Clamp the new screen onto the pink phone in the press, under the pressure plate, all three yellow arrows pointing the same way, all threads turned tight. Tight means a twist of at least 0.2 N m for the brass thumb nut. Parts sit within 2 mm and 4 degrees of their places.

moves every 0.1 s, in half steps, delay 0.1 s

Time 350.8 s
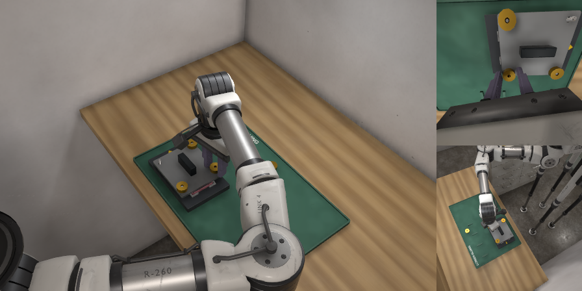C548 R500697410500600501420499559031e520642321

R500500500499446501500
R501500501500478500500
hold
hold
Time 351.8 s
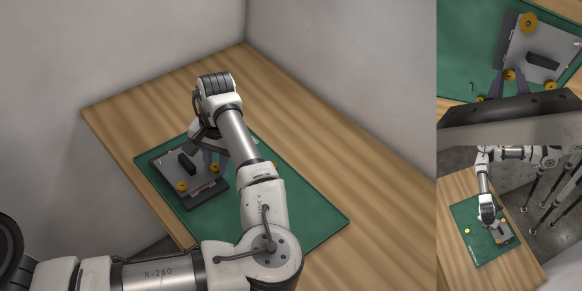C548 R500697410499600501411499546024e520643321

R500500500500608500500
R500500500500610500500
R500500500500612500500
R500500500500612500500e501502501
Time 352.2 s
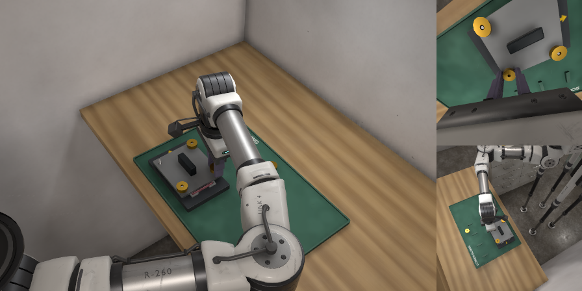C548 R500697410499600501470499595024e520643321

R500500500500612500500
R500500500500612500500
R500500500500612500500
R500500500500612500500e500502503
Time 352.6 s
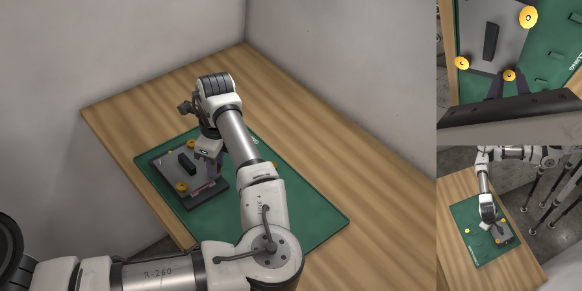C548 R500697410500600501550499586024e520643321

R499500501500612500500
R499500501500612500500
R500500500500612500500
R500500500500612500500
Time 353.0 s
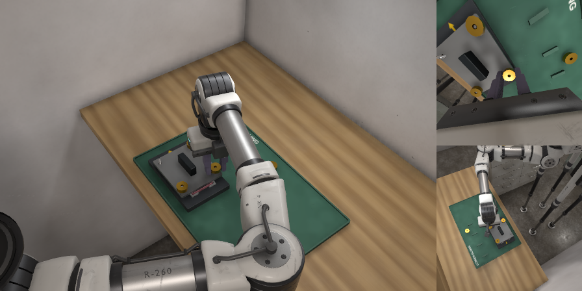C548 R500697410500600501598500521024e520642321

R500500500500612500500e500506503
R500500500500612500500
R500500500500612500500
R500500500500612500500
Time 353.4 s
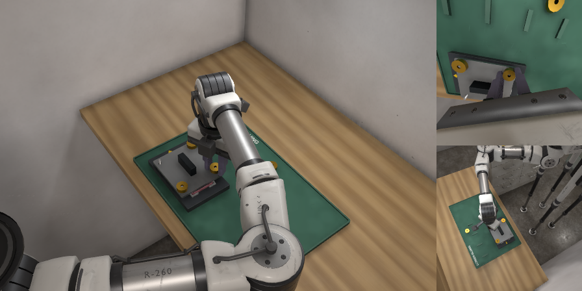C548 R500697410500600501581500442024e520643321

R501500501500612500500
R501500501500612500500
R500500500500612500500
R500500500500612500500e501506499
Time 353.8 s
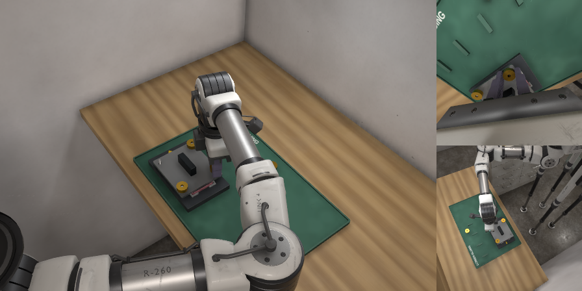C548 R500697410500600501512501401024e520642321

R500500500500612500500
R500500500500604500500
R500500500500588500510
R500500500500554500507
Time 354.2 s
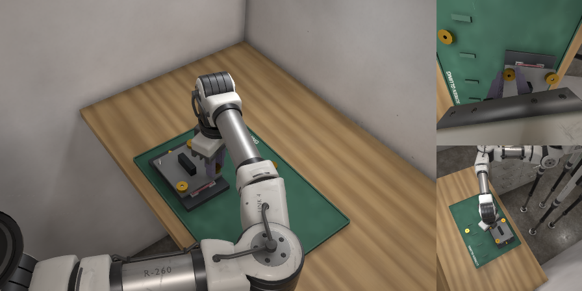C548 R500697410499600501438500422024e520642321

R500500500500522500500
R500500500500506500500
hold
hold
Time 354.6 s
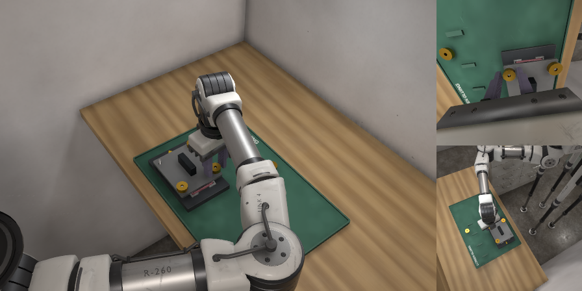C548 R500697410499600501425500433031e520642321

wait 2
R500500500500464500500
R500500500500426500500
R500500500500402500500
R500500500500392500500
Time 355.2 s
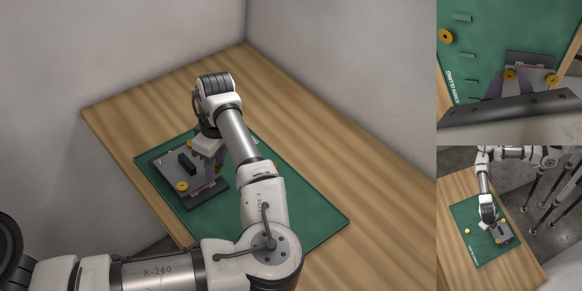C548 R500697410499600500453500412031e520642321

R500500500500390500500e501508501
R500500500500388500500
R500500500500388500500
R500500500500388500500
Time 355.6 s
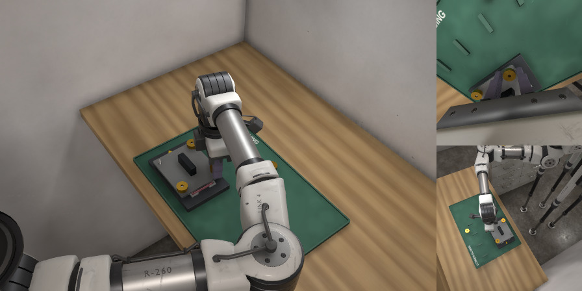C548 R500697410500600500533500406031e520643322

R500500500501388501500
R500500500501388501500
R500500500500388500500e501504501
R500500500500388500500
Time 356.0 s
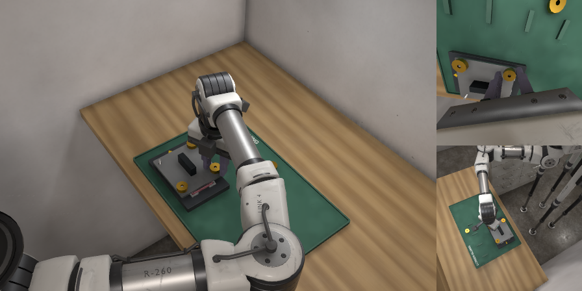C548 R500697410499600501592501461031e520642321

R500500500500388500500
R500500500500388500500
R500500500500388500500
R500500500500388500500e501504499
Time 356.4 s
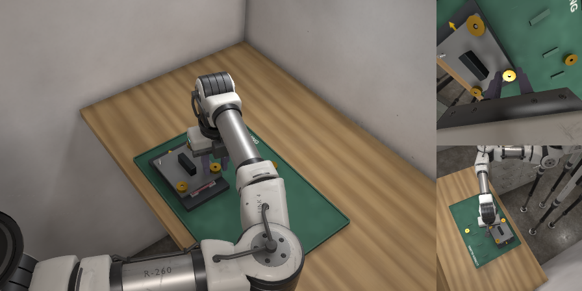C548 R500697410500600501591500542031e520642321

R500500500500388500500
R500500500500390500500
R500500500500390500500
R500500500500388500500e503506500
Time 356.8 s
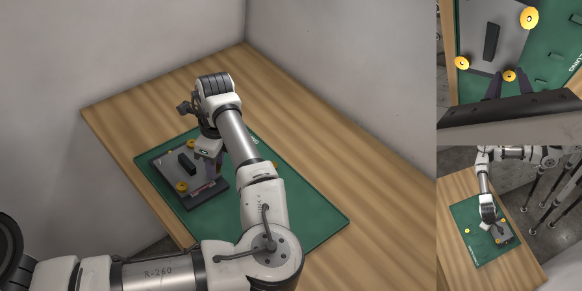C548 R500697410500600501531499595031e520642321

R500500500500388500500
R500500500500388500500
R500500500500388500500
R500500500500390500500
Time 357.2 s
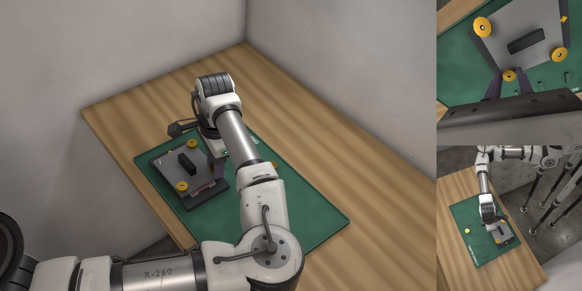C548 R500697410500600501450499587031e520643321

R500500500500398500500
R500500500500412500487
R500500500500444500500e500504503
R500500500500478500500
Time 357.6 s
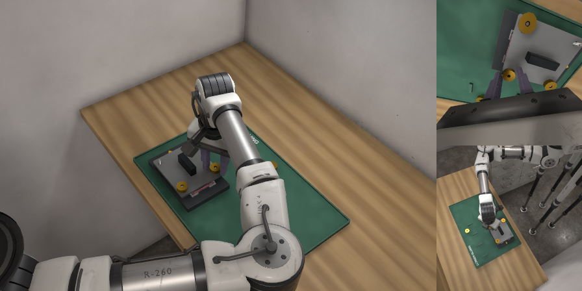C548 R500697410499600501406499534031e520642321

hold
R500500500500500500500
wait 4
R500500500500536500500
R500500500500574500500
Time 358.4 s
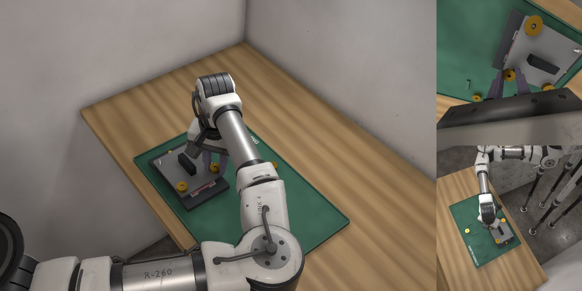C548 R500697410499600501405499530024e520643321

R500500500500596500500
R500500500500606500500e501504501
R500500500500612500500
R500500500500612500500
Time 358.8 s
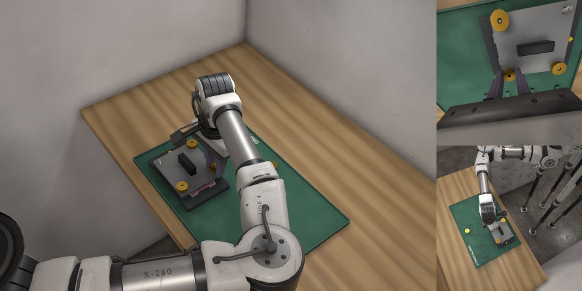C548 R500697410500600501442499582024e520643321

R500500500500612500500
R500500500500612500500
R500500500500612500500e501504501
R500500500500612500500
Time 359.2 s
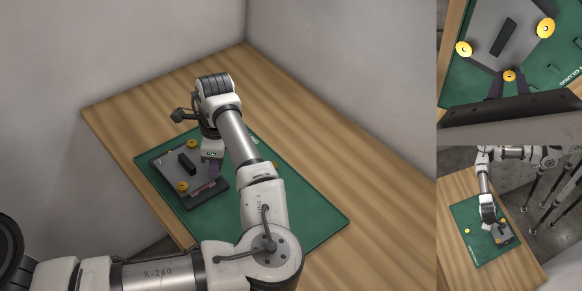C548 R500697410500600501522499598024e520642321

R500500500500612500500
R500500500500612500500
R500500500500612500500
R500500500500612500500e501502501
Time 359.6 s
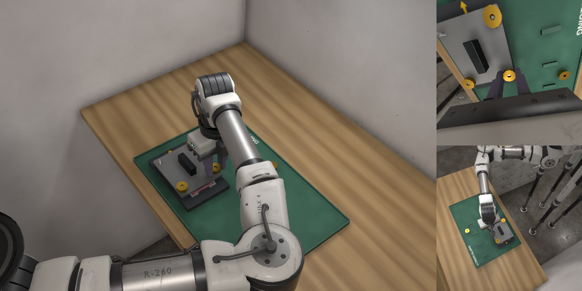C548 R500697410500600501587500550024e520642321

R500500500500612500500
R500500500500612500500
R500500500500612500500
R500500500500612500500e501502501
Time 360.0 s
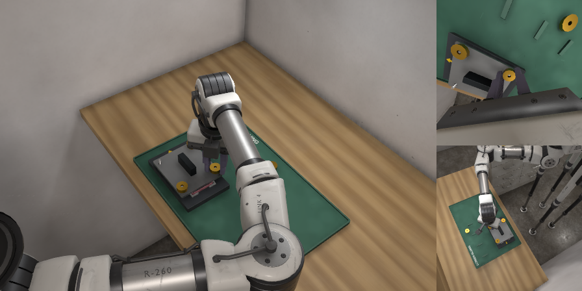C548 R500697410500600501595500469024e520642321

R500500500500612500500
R500500500500612500500
R500500500500612500500
R500500500500612500500e501502501
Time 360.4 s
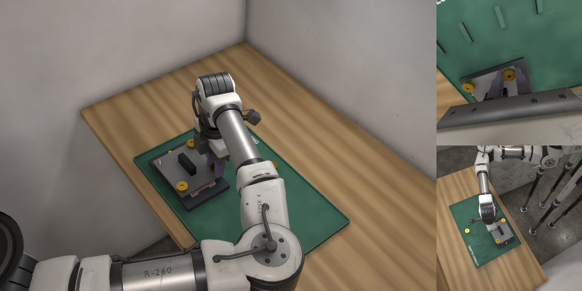C548 R500697410499600501541501409024e520642321

R500500500500612500500
R500500500500610500500
R500500500500602500500
R500500500500588500510
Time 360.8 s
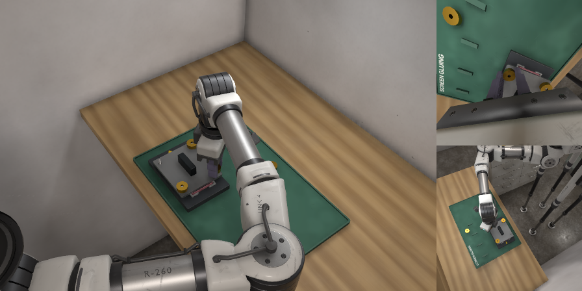C548 R500697410499600501461500408024e520642321

R500500500500554500507
R500500500500522500500
hold
hold
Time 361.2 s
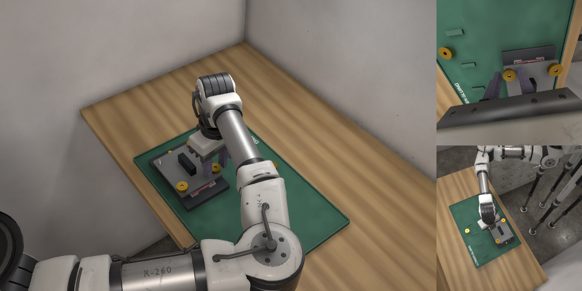C548 R500697410499600501426500433034e520642321

hold
hold
hold
R500500500500464500500e500506503
R500500500500426500500
